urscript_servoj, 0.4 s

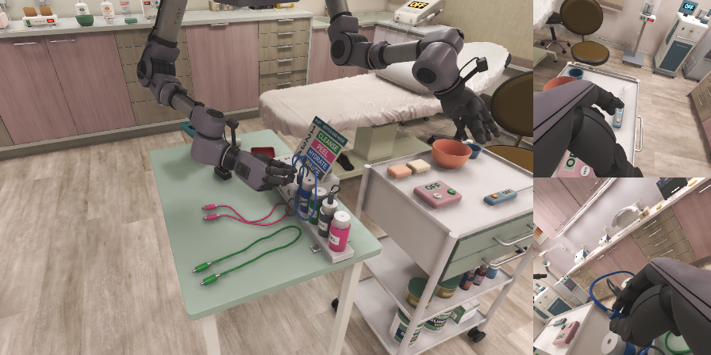R joints -19 22 104 93 -29 3, 425 -206 171, 30 91 -30, 95 -31 0, 8, tips 15 33 124, 21 56 125, 5 56 124, -12 42 56, -28 39 51. L joints 34 -11 74 137 79 -60, 695 177 262, 70 -7 -71, 15 -96 25, 96, tips 15 12 123, 26 -105 124, 5 -106 125, -16 -106 122, -40 -102 103. Torso joints 584. Base. Camera 947 -662 623, -67 49 -57, 59 81 0
servoj([-0.3244, 0.3799, 1.8099, 1.6164, -0.5077, 0.0487]) # right
rq_move(235) # right
set_thumb([0.015, 0.033, 0.124]) # right
set_index([0.021, 0.056, 0.125]) # right
set_middle([0.005, 0.056, 0.124]) # right
set_ring([-0.012, 0.042, 0.056]) # right
set_little([-0.028, 0.039, 0.051]) # right
servoj([0.5908, -0.1844, 1.2915, 2.3914, 1.3734, -1.0503]) # left
rq_move(0) # left
set_thumb([0.015, 0.012, 0.123]) # left
set_index([0.026, -0.105, 0.124]) # left
set_middle([0.005, -0.106, 0.125]) # left
set_ring([-0.016, -0.106, 0.122]) # left
set_little([-0.040, -0.102, 0.103]) # left
set_torso([0.584])
set_base([0.000, 0.000, 0.0000])

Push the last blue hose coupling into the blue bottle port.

servoj([-0.2040, 0.2860, 1.5012, 2.1977, -0.6970, -0.4600]) # right
rq_move(255) # right
set_thumb([0.020, 0.070, 0.105]) # right
set_index([0.019, 0.037, 0.116]) # right
set_middle([0.005, 0.040, 0.115]) # right
set_little([-0.027, 0.040, 0.051]) # right
set_base([0.000, 0.000, -0.0002])
